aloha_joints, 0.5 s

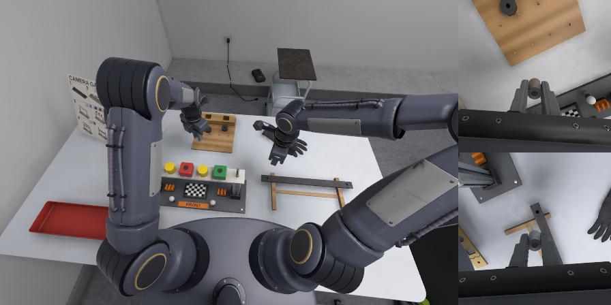R joints 17 24 35 120 -42 55 -21, 373 -167 211, 0 -1 -100, 92 -39 1, 18. L joints -28 51 -30 88 5 47 -33, 525 136 147, 1 -1 -100, -61 -79 0, 19. Torso joints 540. Base. Head 0 58. Camera 42 -1 789, 53 0 -85, 0 -100 0
[-0.494, 0.896, -0.529, 1.540, 0.087, 0.821, -0.582, 0.17, 0.305, 0.421, 0.618, 2.094, -0.740, 0.952, -0.374, 0.16, 0.540, 0.000, 0.000, 0.000, 0.002, 1.011]

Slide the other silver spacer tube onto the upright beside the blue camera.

[-0.548, 0.557, -0.631, 1.783, -0.037, 0.889, -0.639, 0.07, 0.081, 0.333, 0.752, 2.003, -0.544, 1.185, -0.223, 0.07, 0.540, 0.000, 0.000, 0.001, 0.002, 1.009]
